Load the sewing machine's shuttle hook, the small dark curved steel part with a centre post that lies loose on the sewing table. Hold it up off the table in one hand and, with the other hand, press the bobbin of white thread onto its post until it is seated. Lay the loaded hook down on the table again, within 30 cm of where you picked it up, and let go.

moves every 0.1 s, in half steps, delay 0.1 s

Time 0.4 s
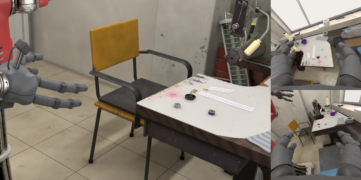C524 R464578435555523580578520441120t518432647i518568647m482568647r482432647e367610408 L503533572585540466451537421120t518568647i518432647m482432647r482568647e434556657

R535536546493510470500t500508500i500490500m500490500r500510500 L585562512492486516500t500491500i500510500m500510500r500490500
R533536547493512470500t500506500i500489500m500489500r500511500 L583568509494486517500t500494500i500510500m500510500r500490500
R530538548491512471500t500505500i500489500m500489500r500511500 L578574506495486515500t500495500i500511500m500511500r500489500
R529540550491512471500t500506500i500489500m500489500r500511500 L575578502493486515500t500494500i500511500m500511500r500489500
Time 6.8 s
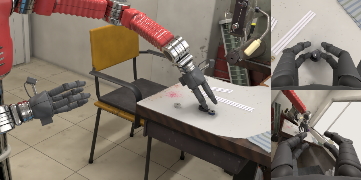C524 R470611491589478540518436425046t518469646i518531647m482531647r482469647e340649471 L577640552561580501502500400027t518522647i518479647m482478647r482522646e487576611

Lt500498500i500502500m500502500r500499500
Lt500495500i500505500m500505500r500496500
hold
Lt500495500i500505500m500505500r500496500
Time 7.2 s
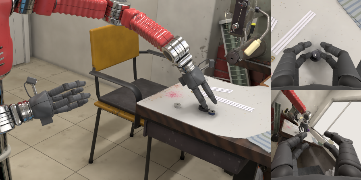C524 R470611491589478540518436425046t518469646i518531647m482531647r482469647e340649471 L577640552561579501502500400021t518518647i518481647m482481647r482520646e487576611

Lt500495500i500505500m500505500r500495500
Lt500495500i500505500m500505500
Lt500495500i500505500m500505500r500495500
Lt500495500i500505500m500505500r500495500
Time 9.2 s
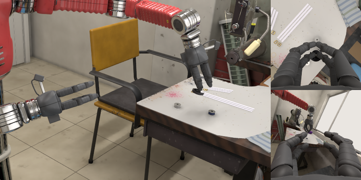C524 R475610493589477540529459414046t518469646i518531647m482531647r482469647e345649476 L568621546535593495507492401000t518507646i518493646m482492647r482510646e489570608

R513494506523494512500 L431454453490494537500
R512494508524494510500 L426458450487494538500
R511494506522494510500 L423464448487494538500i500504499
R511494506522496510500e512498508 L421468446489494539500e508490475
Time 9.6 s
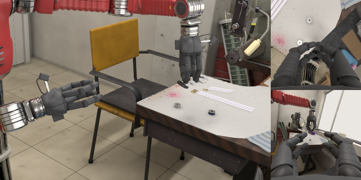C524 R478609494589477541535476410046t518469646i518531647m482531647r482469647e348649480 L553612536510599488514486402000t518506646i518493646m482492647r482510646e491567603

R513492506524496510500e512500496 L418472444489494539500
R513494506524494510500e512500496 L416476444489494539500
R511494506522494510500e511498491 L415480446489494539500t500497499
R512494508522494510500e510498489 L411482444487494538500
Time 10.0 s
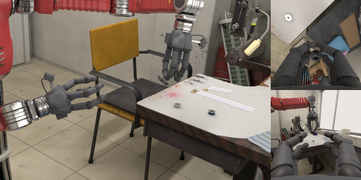C524 R481608495589477540540494408046t518469646i518531647m482531647r482469647e351648480 L535607524484597480523484404000t518506646i518494646m482492647r482510646e493566598

R510494508522494510500e513498494 L412486447487494538500
R513494506523494512500e513498494 L411492446489494539500
R515494507523494512500e514498490 L411498446489494539500
R515494507522494510500e515496494 L412500449488494536500t500498499i500503498
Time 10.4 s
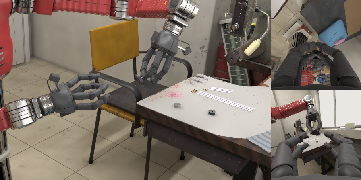C524 R483608496589478540543512411046t518469646i518531647m482531647r482469647e353648479 L517605512461588472531484406000t518506646i518493646m482492647r482510646e493569595

R514492509522494510500e514498496 L424504462490494530500
R514492509520496509500e514498490 L441506474493496521500
R509496505513498506500 L467506487496498511500
hold
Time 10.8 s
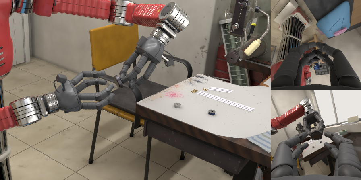C524 R487607498589477540545528415046t518469646i518531647m482531647r482469647e356647477 L502606505446577465537484409000t518506646i518493646m482492647r482510646e493574595

hold
hold
Li500504499
R502496501
R513490506e514496484
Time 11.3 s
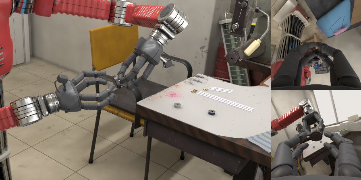C524 R487607498589478540545529416046t518469646i518531647m482531647r482469647e357647477 L501606504446576465538484409000t518506646i518493646m482492647r482510646e493575595

R523486512e527492476
R527486513e529492476
R523490512
R513492506
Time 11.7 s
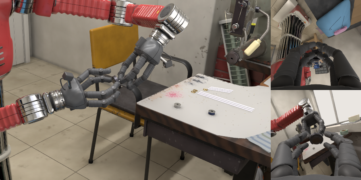C524 R491605500589478540545529416046t518469646i518531647m482531647r482469647e361646473 L502606504446576465538484409000t518506646i518493646m482492647r482510646e493574595

R503496503
hold
Rt500501500i500498500m500498500r500502500
Rt500505500i500495500m500495500r500505500
Ri500495500m500495500r500506500
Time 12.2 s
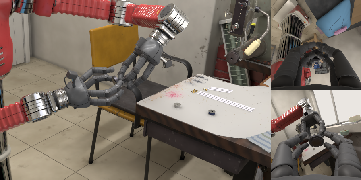C524 R493605501589478540545529416045t518470646i518530647m482530647r482470647e363646473 L502606504446576465538484409000t518506646i518493646m482492647r482510646e493575595

Rt500505500i500494500m500494500r500506500
Rt500505500i500495500m500494500r500506500
Rt500505500i500494500m500498500r500506500
Rt500505501i500494500m500500499r500501500
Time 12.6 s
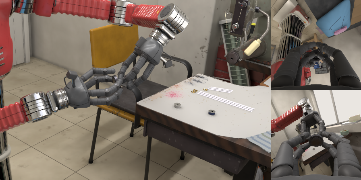C524 R493605501589478540545529416031t518477646i518523647m482525647r482476647e363646473 L502606504446576465538484409000t518506646i518493646m482492647r482510646e493575595

Rt500505500i500494500m500500499
Rt500505500i500494500
Rt500506500i500499500
Rt500505500
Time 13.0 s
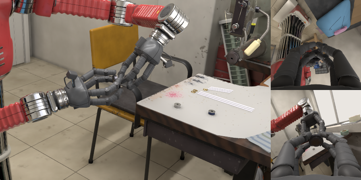C524 R493605501589478540545529416019t518483647i518518647m482526646r482476647e363646473 L502606504446576465538484409000t518506646i518493646m482492647r482510646e493575595

Rt500502499i500493498m500495499r500507498
Rt500505497i500487495m500489497r500512496
Rt500508496i500483494m500485496r500516495
Rt500506497i500488495m500488497r500513496
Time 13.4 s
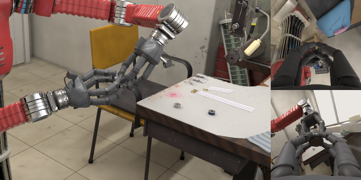C524 R493605501589478540545529416015t519485646i518516646m482524646r482478647e363646473 L501606504446576465538484409000t518506646i518493646m482492647r482510646e493575595

Rt500504499i500491497m500491498r500511497
Rr500510497
Rr500511497
hold
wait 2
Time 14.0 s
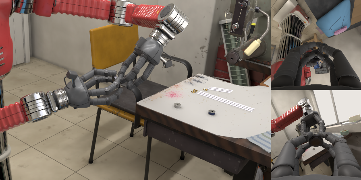C524 R493605501589478540545529416014t519485646i518516646m482524646r482477647e363646473 L501606504446576465538484409000t518506646i518493646m482492647r482510646e493575595

Rt499503499i500493498m500493498r500509498
Rt500501499i500498499m500498499r500503499
Rt500499500i500501500m500501500r500499500
hold
Rt500499500m500501500r500499500
Rt500499500i500501500r500499500
Rt500496500i500503500m500503500r500497500
Rt500491500i500510500m500507500r500494500
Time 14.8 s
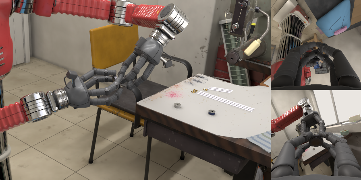C524 R493605501589477540545529416018t519484646i518517647m482526646r482475647e363646473 L502606504446576465538484409000t518506646i518493646m482492647r482510646e493575595

Rt500490500i500512499m500508500r500494499
Ri500508500m500505500
Rt499496500i500503500m500501500r500499500
Rm500499500r500501500
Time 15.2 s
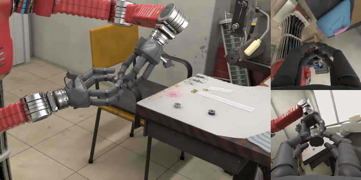C524 R493605501589478540545529416038t519474646i518528646m482533646r482470646e363646473 L502606504446576465538484409000t518506646i518493646m482492647r482510646e493575595

Rm500498500r500503500
R499500502m500497500
R499502502t500501500i500499500m500499500r500501500
Rt500504500i500495500m500496500r500504500
Rm500495500r500505500
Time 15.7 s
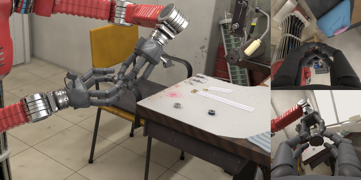C524 R493605501589477540545529416040t518472646i518528646m482531646r482471646e363646473 L502606504446576465538484409000t518506646i518493646m482492647r482510646e493575595

Rt500504500i500495500
Rt500504500i500495500m500495500r500505500
Rt500504500i500495500m500495500r500504500
Rt500504500i500495500m500495500r500504500
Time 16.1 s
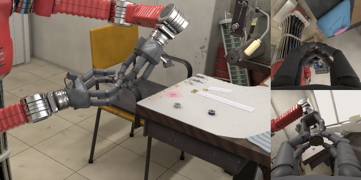C524 R493605501589478540545529416029t518477646i518522646m482526646r482477646e363646473 L502606504446576465538484409000t518506646i518493646m482492647r482510646e493575595

Rt500504500i500501500m500501500r500499500
Rt500504500i500501500m500501500
Rt500502500i500495499m500495499r500505499
Rt500504498i500488496m500488497r500511497
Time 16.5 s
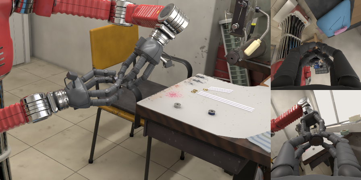C524 R493605501589478540545529416024t518481647i518521647m482525647r482477647e363646473 L502606504446576465538484409000t518506646i518493646m482492647r482510646e493575595

Ri500487496m500488497r500511497
Rt500505498i500490497
hold
hold
Rr500511497
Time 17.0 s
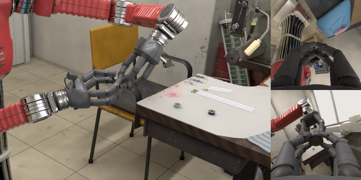C524 R493605501589478540545529416020t518482646i518518646m482522646r482479646e363646473 L501606504446576465538484409000t518506646i518493646m482492647r482510646e493575595

Rm500490497
Rt500506498i500490497
hold
Rm500489497
Rr500512496
Ri500489497
Rt500509497i500485495m500485495r500516494
Rt500517493i500474488m500473489r500528488
Rt500525487i500464479m500463480r500538479
Ri500463479m500462480r500539479 Lt500500499i500501499m500502499r500498499
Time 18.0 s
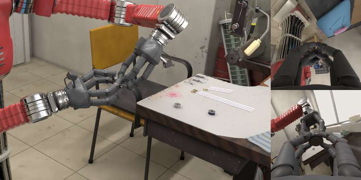C524 R493605501589478540545529416018t519483646i518517646m482521646r482479646e363646473 L501606504446576465538484409000t518506646i518493646m482492647r482510646e493575595

Rm500461479r500540477 Lt500505500i500495500m500497499r500502500
R497498503t498520489i500466479m500462479r500540478 Lt500508500i500492500m500494499r500505500
Lt500508501i500492501m500494500r500506501
hold
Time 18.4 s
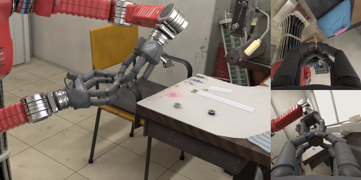C524 R493605501589478540545529416009t521489643i518514645m482520646r482479646e363646473 L502606504446576465538484409005t518511646i518490646m482489646r482511646e493575595

Lr500502500
Li500499500
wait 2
L520490509
L542484521501502498500t500501500i500498500m500498500r500502500
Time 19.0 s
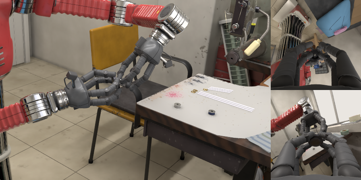C524 R493605501589478540545529416008t521490643i518514644m482520646r482479646e363646473 L502606504446576465538484409015t518516647i518485647m482485647r482515646e493575595

L555484531503504484500t500505500i500495500m500495500r500505500
L557488538506506470500t500508500i500492500m500492500r500508500
L556494547508508465500t500510500i500490500m500490500r500510500
L554500552510510463500
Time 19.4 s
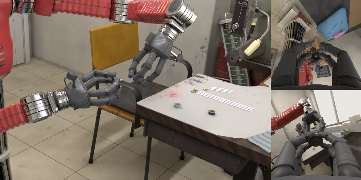C524 R493605501589478540545529416008t521490643i518514644m482520646r482479646e363646473 L512604510453582467534483407024t518520647i518480647m482480647r482520646e493572595

L553508554511510461500
L553510556509510461500
L552512558509510461500
L548516557508508463500
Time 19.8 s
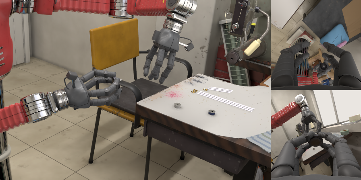C524 R493605501589477540545529416008t521490643i518514644m482520646r482479646e363646473 L524606521475594476522481404038t518527647i518473647m482473647r482527646e492568600

L546520556508508463500
L546522558508510463500
L546524558509510461500
L543526555509508461500
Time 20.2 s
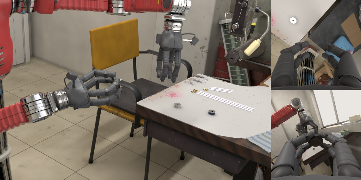C524 R493605501589478540545529416008t521490643i518514644m482520646r482479646e363646473 L535611533499598483511483402038t518527647i518473647m482473647r482527646e489568609

L541528554509508461500
L540530551508510463500
L536536550508510463500
L533538545508508463500
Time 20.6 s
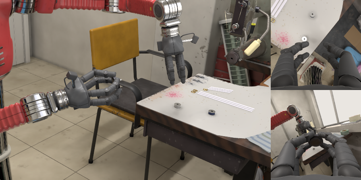C524 R493605501589478540545529416008t521490643i518514644m482520646r482479646e363646473 L545617545525596488500488401038t518527647i518473647m482473647r482527646e483568619

L528542541509508461500
L524546536509508461500
L514552526508508465500
L507550515507508473500
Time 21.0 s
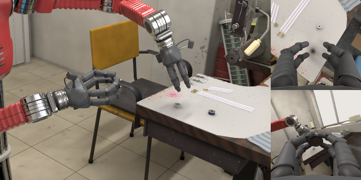C524 R493605501589478540545529416008t521490643i518514644m482520646r482479646e363646473 L552626553550586492492495400038t518527647i518473647m482473647r482527646e478569626

L502532507503504484500
hold
L497498501501500498500
hold
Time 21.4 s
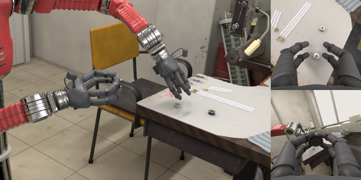C524 R493605501589478540545529416008t521490643i518514644m482520646r482479646e363646473 L553633555560580492488499401038t518527647i518473647m482473647r482527646e476570628

L500498500
L500500500
L497516497
L493532496
